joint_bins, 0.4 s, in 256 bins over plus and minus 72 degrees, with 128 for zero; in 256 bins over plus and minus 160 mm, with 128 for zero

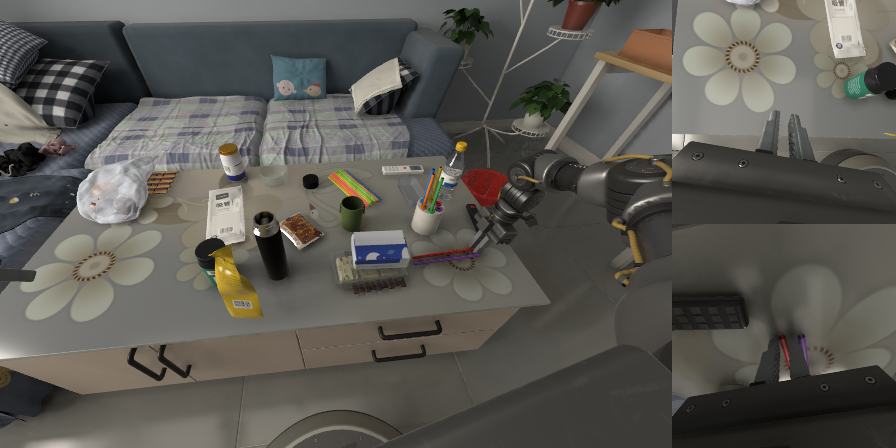R joints 82 60 -114 58 -60 24 10, 499 -591 465, 3 21 -98, -99 13 0, 13. L joints 111 70 -109 106 -60 -1 -74, 560 447 685, 47 -18 -87, -35 -94 0, 14. Torso joints 401. Base. Camera 127 -24 1098, 67 -21 -71, -30 -95 0

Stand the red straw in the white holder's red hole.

128 128 128 128 128 128 128 22 128 128 128 128 128 128 128 32 128 128 128 128
